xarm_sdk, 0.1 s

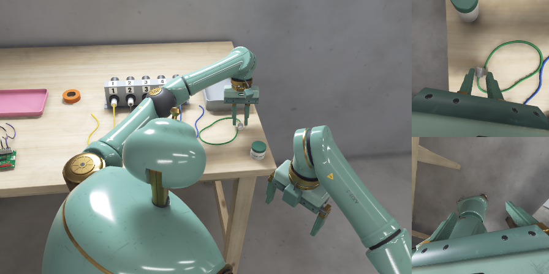R 390 -211 181, 0 1 -100, 0 -100 -1, 110. L 697 164 27, -16 -22 -96, -64 77 -7, 27. Camera -149 -400 908, 55 47 -69, 68 -74 5
right.set_servo_cartesian([389.9, -211.1, 180.9, -179.6, 0.1, 0.0])
right.set_gripper_position(850)
left.set_servo_cartesian([696.8, 164.5, 27.1, -175.9, -15.6, -141.4])
left.set_gripper_position(209)

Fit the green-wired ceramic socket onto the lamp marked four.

right.set_servo_cartesian([389.8, -211.0, 180.9, -179.6, 0.1, 0.0])
left.set_servo_cartesian([695.7, 163.5, 19.3, -175.8, -15.6, -141.4])
